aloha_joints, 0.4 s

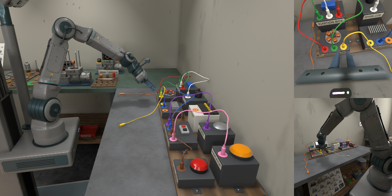R joints -59 23 -40 108 -27 22 60, 615 176 99, 65 -14 -75, -21 -98 0, 20. Torso joints 345. Camera 365 -942 495, 17 91 -37, 98 -19 0
[-1.037, 0.395, -0.704, 1.885, -0.467, 0.392, 1.048, 0.18, 0.345]

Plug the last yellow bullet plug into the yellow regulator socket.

[-0.647, 0.237, -0.359, 1.804, -0.016, 0.844, 0.325, 0.18, 0.345]
